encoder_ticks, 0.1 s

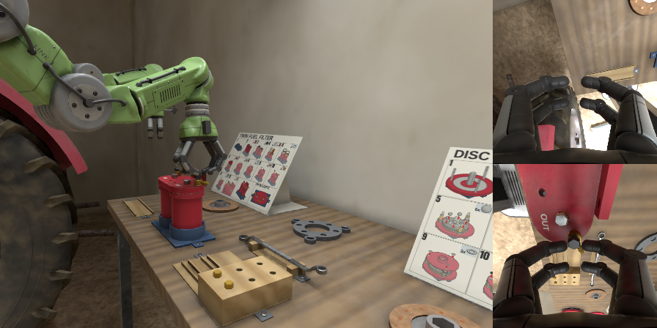R joints -22 10 23 80 106 155 130, 498 -61 974, 1 -14 -99, 100 6 0, 18, tips 18 -17 131, 18 17 131, -18 17 131, -18 -17 131. L joints 30 16 51 41 52 -137 98, 529 458 1032, 0 0 -100, -24 -97 0, 15, tips 19 15 131, 18 -16 131, -18 -15 131, -18 16 131. Torso joints 837. Base. Camera 195 -734 1109, 54 83 -14, 84 -54 2
1793,2164,2310,2956,3248,3812,3522,18,18,-17,131,18,17,131,-18,17,131,-18,-17,131,2392,2229,2627,2509,2640,486,3164,15,19,15,131,18,-16,131,-18,-15,131,-18,16,131,837,0,0,2048

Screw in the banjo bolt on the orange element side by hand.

1791,2143,2325,2968,3314,3730,3316,18,18,-17,131,18,17,131,-18,16,131,-18,-16,131,2392,2228,2628,2510,2640,485,3165,15,19,16,131,18,-16,131,-18,-15,131,-18,16,131,837,0,0,2048
